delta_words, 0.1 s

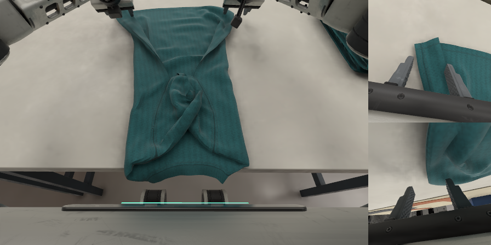R 180 304 629, 6 73 68, -100 0 9, 60. L -219 306 615, -11 74 67, 99 0 17, 59. Base. Head 0 60. Camera 1141, 0 87 50, 100 0 0

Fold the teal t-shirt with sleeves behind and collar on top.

R down 3 L down 2 B500500500
